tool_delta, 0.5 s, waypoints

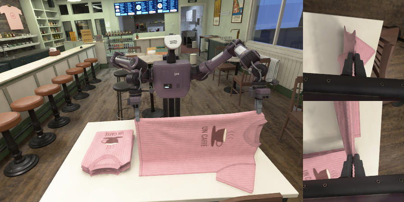R -104 461 790, 1 97 -26, 1 -26 -97, 4. L 530 461 798, 0 97 -26, 1 -26 -97, 4. Base. Camera 752, -3 42 91, 100 7 0

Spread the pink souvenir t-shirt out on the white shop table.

R499501499500500500498 L501502499500500500499
